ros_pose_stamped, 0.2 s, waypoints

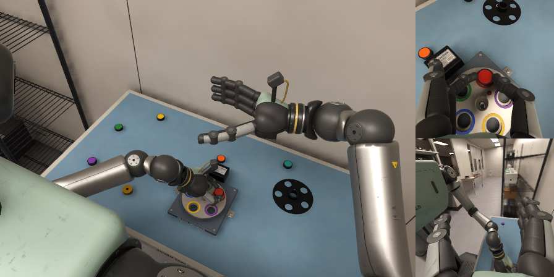R 447 -120 483, -26 96 -9, 96 26 -2, 126, tips 0 -75 145, 23 74 147, 0 74 147, -23 74 147. L 538 -115 54, 44 -51 -74, -76 -65 0, 25, tips 0 22 145, 23 -84 143, 0 -20 146, -23 -78 145. Base. Camera 13 -297 929, 61 26 -75, 43 -90 4
right_pose: {position: {x: 0.4468, y: -0.1198, z: 0.4832}, orientation: {x: -0.452, y: -0.584, z: -0.405, w: 0.540}}
right_gripper: {position: 0.1261}
right_thumb: {thumb_x: 0.0000, thumb_y: -0.0753, thumb_z: 0.1451}
right_index: {index_x: 0.0230, index_y: 0.0736, index_z: 0.1467}
right_middle: {middle_x: 0.0000, middle_y: 0.0736, middle_z: 0.1467}
right_ring: {ring_x: -0.0230, ring_y: 0.0736, ring_z: 0.1467}
left_pose: {position: {x: 0.5381, y: -0.1147, z: 0.0538}, orientation: {x: 0.848, y: -0.389, z: 0.328, w: 0.151}}
left_gripper: {position: 0.0247}
left_thumb: {thumb_x: 0.0000, thumb_y: 0.0225, thumb_z: 0.1446}
left_index: {index_x: 0.0230, index_y: -0.0842, index_z: 0.1430}
left_middle: {middle_x: 0.0000, middle_y: -0.0199, middle_z: 0.1462}
left_ring: {ring_x: -0.0230, ring_y: -0.0782, ring_z: 0.1451}
base: {forward: 0.0000, left: 0.0000, turn_left: 0.000}

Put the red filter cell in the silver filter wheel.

right_pose: {position: {x: 0.4467, y: -0.1202, z: 0.4832}, orientation: {x: -0.452, y: -0.584, z: -0.404, w: 0.540}}
left_pose: {position: {x: 0.5366, y: -0.1155, z: 0.0490}, orientation: {x: 0.848, y: -0.389, z: 0.328, w: 0.150}}
left_gripper: {position: 0.0101}
left_thumb: {thumb_x: 0.0000, thumb_y: 0.0144, thumb_z: 0.1420}
left_index: {index_x: 0.0230, index_y: -0.0897, index_z: 0.1397}
left_middle: {middle_x: 0.0000, middle_y: -0.0072, middle_z: 0.1422}
left_ring: {ring_x: -0.0230, ring_y: -0.0785, ring_z: 0.1450}
base: {forward: 0.0000, left: 0.0002, turn_left: 0.000}
